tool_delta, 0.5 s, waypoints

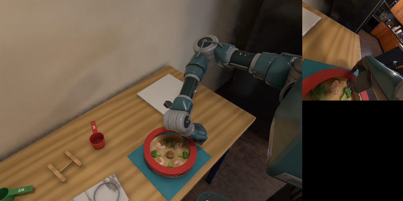R 170 714 456, -4 100 -2, 93 4 38, 12, tips 15 27 124, 15 63 125, 6 45 62, -10 43 56, -22 42 51. Base. Camera 1603, 0 72 70, 100 0 0

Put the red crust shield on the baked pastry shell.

R497503528497497500488t501510498i501492497m500500500r500500500l500500500
